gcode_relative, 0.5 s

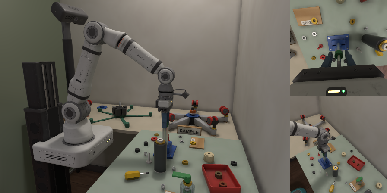R 523 29 141, -1 -1 -100, 0 -100 1, 40. Camera 704 -822 465, -30 93 -22, 95 31 -1

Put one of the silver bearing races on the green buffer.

G91 G1 X1.2 Y0.1 Z66.4
